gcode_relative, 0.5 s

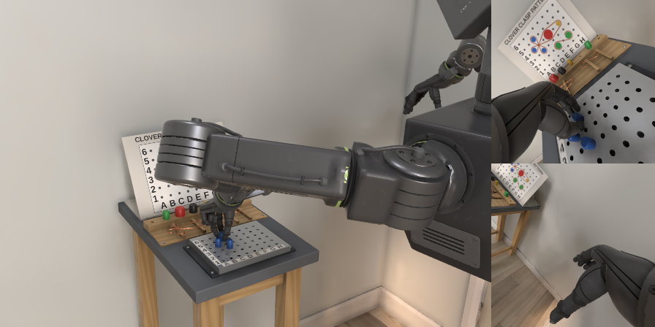R 388 -416 1033, 0 0 -100, 100 0 0, 81, tips 13 -10 103, 18 89 104, 3 90 105, -11 90 102, -24 88 86. L 541 159 818, 0 0 -100, -98 17 0, 16, tips 13 -25 104, 20 -54 105, 6 -54 105, -8 -34 50, -18 -34 45. Base. Camera -249 802 1378, 69 -63 -35, -67 -74 1

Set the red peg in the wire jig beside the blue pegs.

T2 G91 G1 X63.5 Y-1.2 Z26.8 A0.0 B0.0 C0.0 S34.7
T2 M100 (thumb) -0.1 10.1 0.0
T2 M100 (index) 0.0 -8.9 0.0
T2 M100 (middle) 0.0 -9.2 0.0
T2 M100 (ring) 0.1 -0.1 2.3
T2 M100 (little) -0.2 0.2 1.0
